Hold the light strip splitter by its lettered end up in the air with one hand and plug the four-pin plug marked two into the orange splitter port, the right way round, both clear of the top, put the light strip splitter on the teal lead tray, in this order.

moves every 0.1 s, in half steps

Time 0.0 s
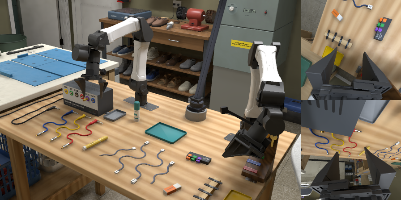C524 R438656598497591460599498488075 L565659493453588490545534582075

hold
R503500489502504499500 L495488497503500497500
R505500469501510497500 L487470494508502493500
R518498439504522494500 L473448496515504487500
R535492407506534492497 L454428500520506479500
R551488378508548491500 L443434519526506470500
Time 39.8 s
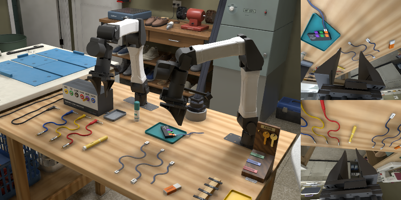C524 R453640567490594467596500473028 L529654539480597489485486402054

hold
hold
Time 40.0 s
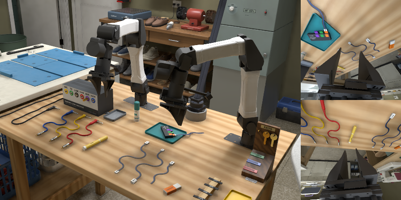C524 R453640567490594467596500473028 L529654539480597489485486402054

done
